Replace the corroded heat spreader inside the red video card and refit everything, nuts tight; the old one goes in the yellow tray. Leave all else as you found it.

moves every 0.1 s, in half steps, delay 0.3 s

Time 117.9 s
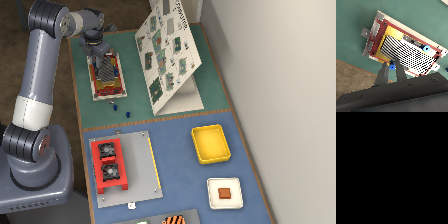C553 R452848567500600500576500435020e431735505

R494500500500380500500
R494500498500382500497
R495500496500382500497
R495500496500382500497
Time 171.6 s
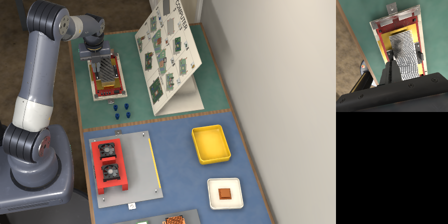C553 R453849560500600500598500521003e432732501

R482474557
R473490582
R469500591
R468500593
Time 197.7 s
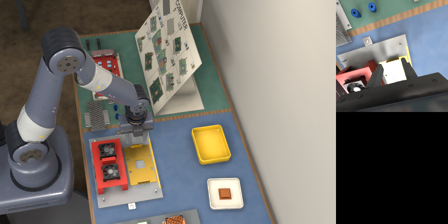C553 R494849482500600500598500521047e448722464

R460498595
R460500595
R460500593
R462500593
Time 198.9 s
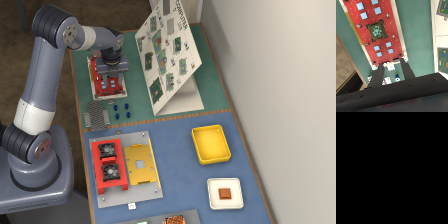C553 R469846544500600500598500521042e438728491

R483528541
R495536511
R501532498
R501520498
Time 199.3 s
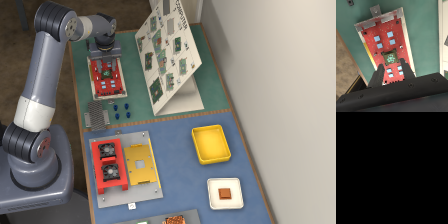C553 R462849562500600500598500521042e436734502

R499508498500502500500
hold
hold
hold
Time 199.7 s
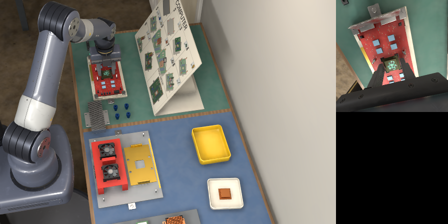C553 R462855562500600500598500521042e438738506

hold
R501498498500500500477
hold
R501500498
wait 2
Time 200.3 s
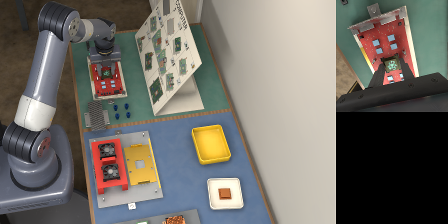C553 R462855562500600500598500520035e438738506

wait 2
R501488498
R501474498
R501450496
R505436489
R527450464
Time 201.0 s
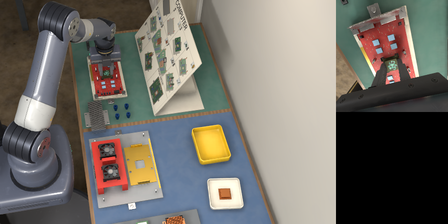C553 R462855562500600500598500520029e437738506

R551476435500498500500
R566492418
R567496415500500500500
R566498417
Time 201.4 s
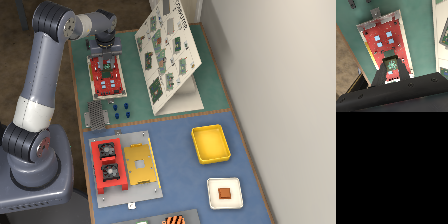C553 R465844559500600500598500520029e436732499

R567498415
R569500413
R569500415
R572498420
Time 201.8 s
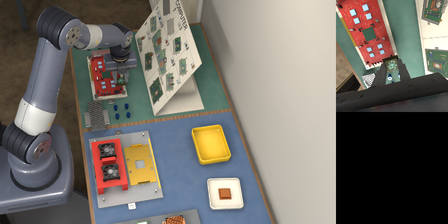C553 R479843541500600501598500521029e442728489

R574498421
R575498423
R579500424
R582500429
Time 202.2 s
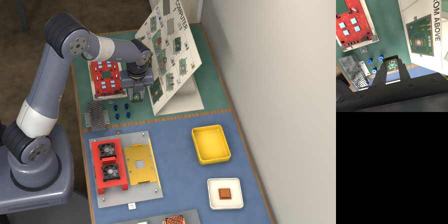C553 R494843522500600501598500521029e448727481

R583498431
R584498434
R586498436
R587500439
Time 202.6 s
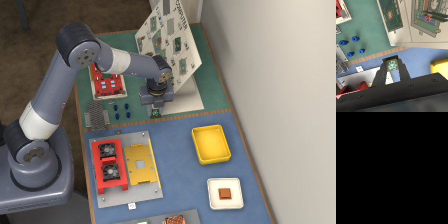C553 R512843506500600500598500521029e456729474

R589500439
R589498439
R587498441
R579498447
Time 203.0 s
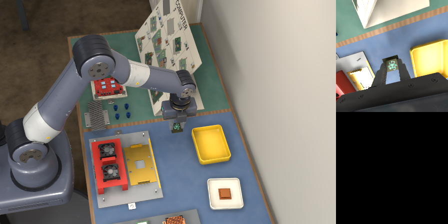C553 R531843491500600500598500521029e467734469

R564498457
R543498470
R526498480
R511498491
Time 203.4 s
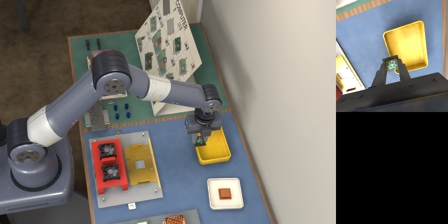C553 R550843478499600500598501521029e478743464

hold
hold
hold
hold
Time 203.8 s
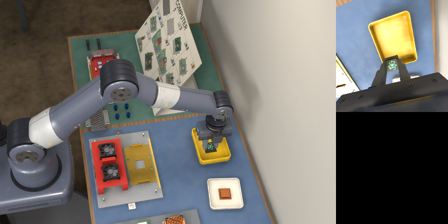C553 R557843474500600500598500521029e482746462

R501502504
R503510511
R508522523
R511530530
R508540525
R503542513
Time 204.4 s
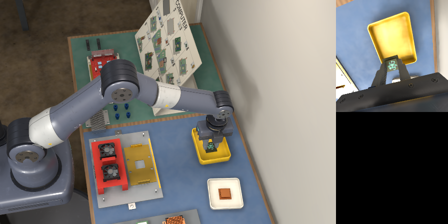C553 R557844475500600500598500521029e483748462

R500534506
R499520502
R498508499
hold
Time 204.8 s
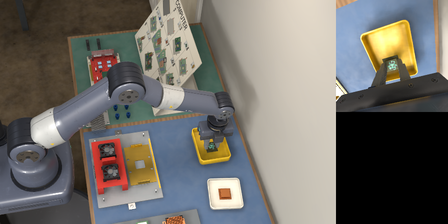C553 R559853480500600500598500521029e487753465

hold
hold
hold
R499500498
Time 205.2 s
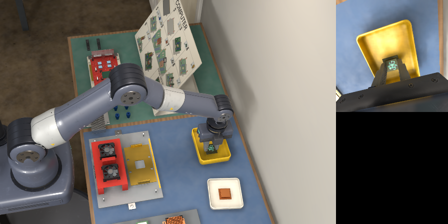C553 R559856480500600500598500521029e488755466

R499502498
R498506499
R498506499
R498506499
R498506499
R498506499
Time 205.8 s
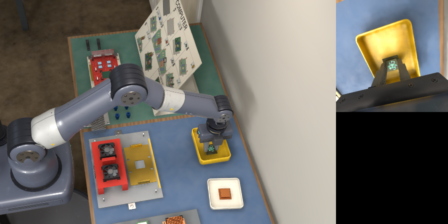C553 R559857480500600500598500521029e488755466

R498498499
hold
hold
hold
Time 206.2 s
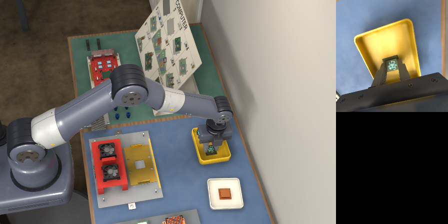C553 R559858480500600500598500521029e488756466

hold
hold
R499498498500500500513
hold
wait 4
